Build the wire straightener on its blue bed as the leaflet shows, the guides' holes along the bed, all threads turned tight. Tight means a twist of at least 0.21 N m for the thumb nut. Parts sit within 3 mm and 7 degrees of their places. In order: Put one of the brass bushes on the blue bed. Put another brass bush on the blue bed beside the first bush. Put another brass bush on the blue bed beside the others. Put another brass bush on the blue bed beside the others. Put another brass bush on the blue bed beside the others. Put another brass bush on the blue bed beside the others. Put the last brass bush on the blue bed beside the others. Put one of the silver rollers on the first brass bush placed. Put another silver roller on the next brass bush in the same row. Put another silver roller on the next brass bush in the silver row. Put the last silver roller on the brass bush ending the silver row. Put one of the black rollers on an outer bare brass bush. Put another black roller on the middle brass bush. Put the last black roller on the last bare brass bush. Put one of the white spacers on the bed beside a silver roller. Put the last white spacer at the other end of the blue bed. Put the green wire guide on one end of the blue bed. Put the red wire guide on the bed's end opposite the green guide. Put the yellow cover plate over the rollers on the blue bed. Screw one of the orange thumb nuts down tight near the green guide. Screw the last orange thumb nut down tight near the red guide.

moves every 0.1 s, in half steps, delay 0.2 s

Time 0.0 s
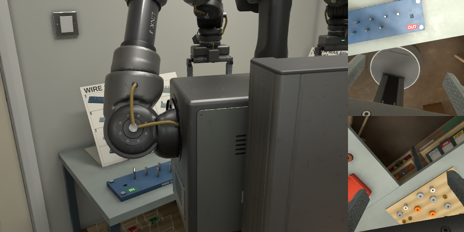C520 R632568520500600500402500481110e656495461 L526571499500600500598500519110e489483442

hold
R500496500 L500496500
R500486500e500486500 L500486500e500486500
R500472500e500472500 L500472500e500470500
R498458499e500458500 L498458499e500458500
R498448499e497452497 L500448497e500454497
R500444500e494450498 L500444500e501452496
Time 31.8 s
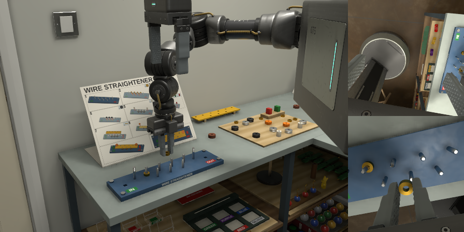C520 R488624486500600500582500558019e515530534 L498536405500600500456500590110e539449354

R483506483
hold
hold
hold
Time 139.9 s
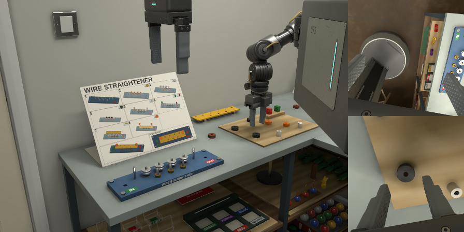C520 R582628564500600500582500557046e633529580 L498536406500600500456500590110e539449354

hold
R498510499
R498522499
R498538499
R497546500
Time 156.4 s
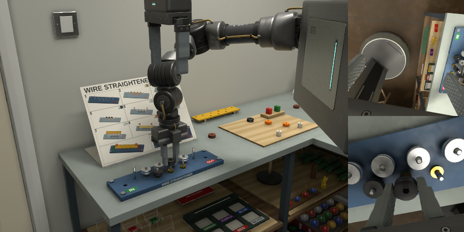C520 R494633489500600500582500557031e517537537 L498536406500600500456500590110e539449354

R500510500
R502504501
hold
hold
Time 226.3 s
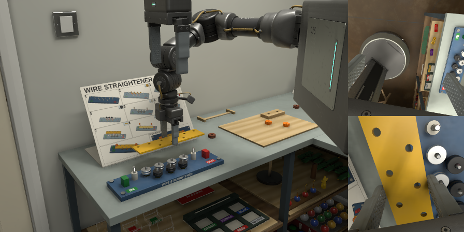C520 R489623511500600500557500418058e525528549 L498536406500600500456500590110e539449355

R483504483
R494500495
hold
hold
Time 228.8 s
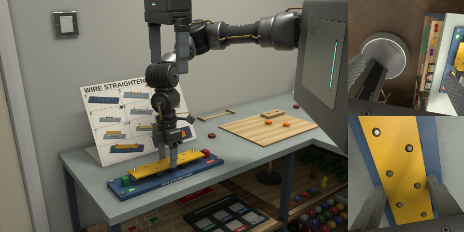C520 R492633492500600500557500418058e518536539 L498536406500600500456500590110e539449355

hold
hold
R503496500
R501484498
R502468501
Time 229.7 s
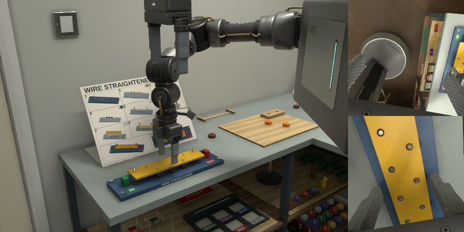C520 R493626493500600500558500419068e519531541 L498536406500600500456500590110e539449355

R576492574500448500500e559486579
R582498580498444499500e568484581
R586500581501442498500e575494582
R586500581501442498500e583500578
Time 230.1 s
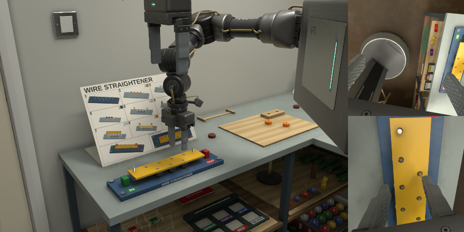C520 R505622504499600500579500439045e531527556 L498536406500600501456500590110e539449355

R585500582500440500500e595498577
R582500580500442500500
R586500581501442498500
R585500582501442498500
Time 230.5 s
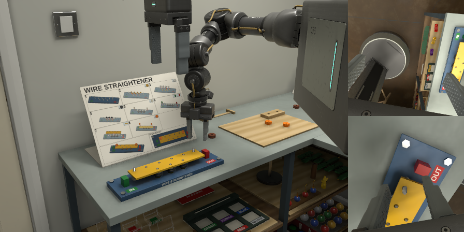C520 R522622521500600500597500476045e550527572 L498536406500600501456500590110e539449354

R585500582500440500500
R584500581500442500500
R584500581500442500500
R585500579501440498500
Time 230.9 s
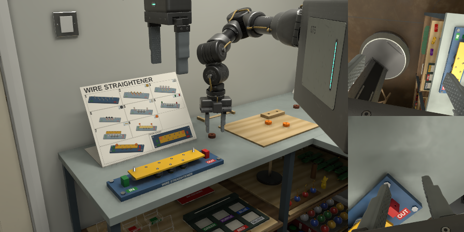C520 R540622538500600500599500517045e576529583 L498536406500600501456500590110e539449355

R585500579500440500500
R582500580500440500500
R584500581500442500500
R585500579502440501500e625490482
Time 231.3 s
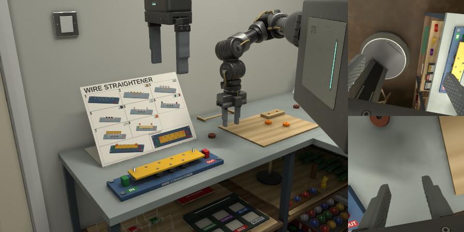C520 R557622554500600499583501555045e607531586 L498536406500600501456500590110e539449355

R585500579502440501500e612474476
R584498584503440500500e598474473
R582498582503442500500e594484469
R584500581500442500500e582488467
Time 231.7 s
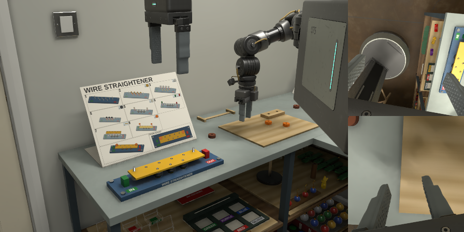C520 R574622570500600499554501584045e631528581 L498536406500600500456500590110e539449355

R584502581500442500500e568488469
R580504578500444500500e554488473
R571514568500456500500
R559522555501472498500
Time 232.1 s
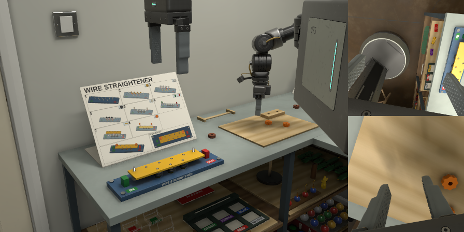C520 R591622587500600499517501599045e645526575 L498536406500600501456500590110e539449355

R542526540503486500500
R528524529
R514514514
hold
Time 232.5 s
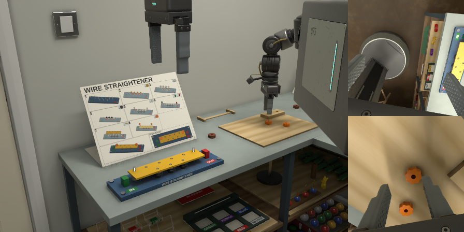C520 R602627597500600500499500600045e648525573 L498536406500600500456500590110e539450355

hold
hold
R500510500
R500522500
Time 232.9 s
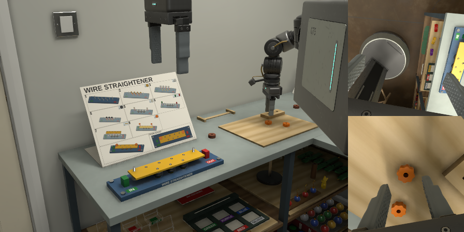C520 R604628599500600500499500600045e648525573 L498536406500600500456500590110e539450355

R500538500
R499546502e485526508
R500542500
R500530500
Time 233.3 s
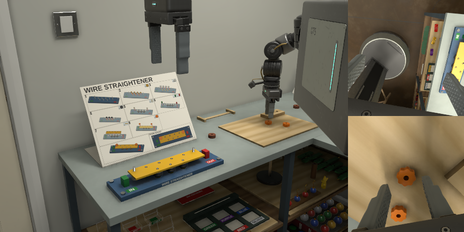C520 R604634599500600500499500600045e646529574 L498536406500600500456500590110e539450355

R501520498
R498512499
hold
hold
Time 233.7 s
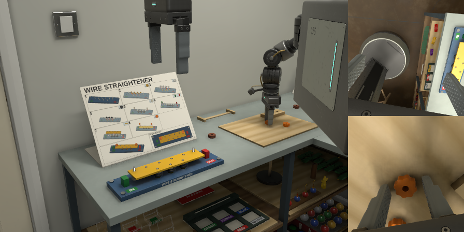C520 R604640599500600500499500600045e644531575 L498536406500600500456500590110e539450355

hold
R501500498500500500473
hold
hold
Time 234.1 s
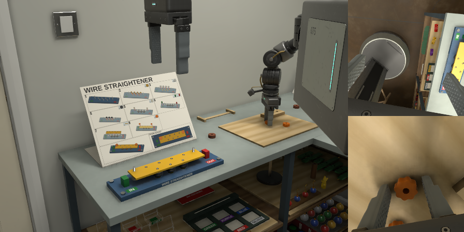C520 R603640599500600500499500600045e644531575 L498536406500600500456500590110e539450355

hold
hold
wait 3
R500482500
R500464500
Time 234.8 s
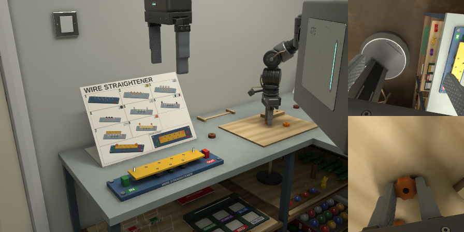C520 R603640599500600500499500600028e644531575 L498536406500600500456500590110e539450355

R500440500e522476490
R495426496500496500500e522474487
R478430479500488500500
R455448460498480499500
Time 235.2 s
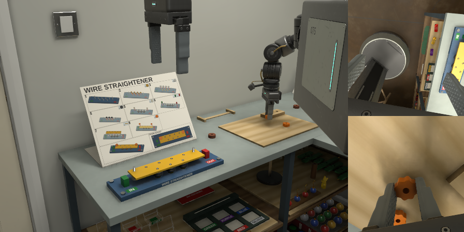C520 R603629598500600500498500600028e648527573 L498536406500600500456500590110e539449355

R434472442498470499500
R420490430498464499500
R414498425500460500500e441510529
R414500425500460500500e430516530
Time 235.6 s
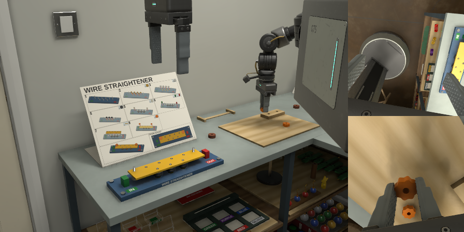C520 R591622588500600500479500598028e643524576 L498536406500600500456500590110e539449355

R414500425499462502500e425516531
R415500423499462502500e409516528
R413498424499460502500e399514527
R413500424500460500500e388516524
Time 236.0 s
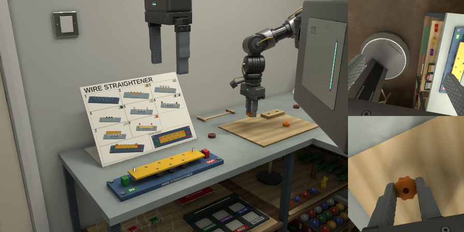C520 R574622573500600500453500588028e627527582 L498536406500600500456500590110e539449355

R414500425500460500500
R415500423500460500500
R415500423498462499500
R414498425498462499500
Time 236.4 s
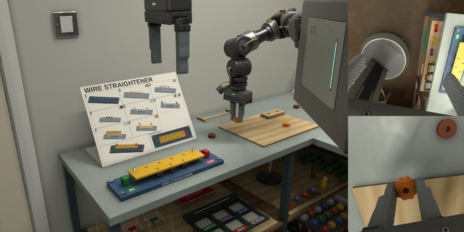C520 R556622557500600500430500572028e604530586 L498536406500600500456500590110e539449355

R414498425500460500500
R415500423499460502500
R414500422499460502500e371500464
R415500423500460500500e370484456
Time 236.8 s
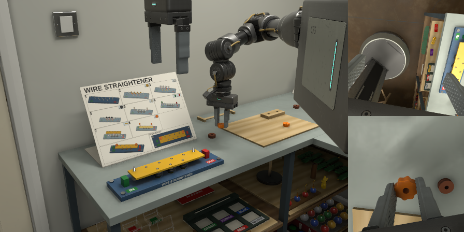C520 R539622542500600500413500550028e577533583 L498536406500600500456500590110e539449355

R416498426502462501500e378476449
R414498425500462500500
R414498425500460500500
R417500425499460502500e401490432
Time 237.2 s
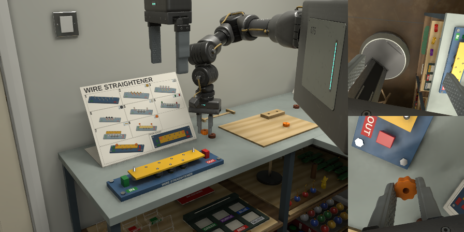C520 R521622527500600500403500524028e552530573 L498536406500600500456500590110e539449355

R417500425499462502500e409480428
R414498425499462502500e415480421
R414498425500460500500e421492420
R415500423500460500500e428500418
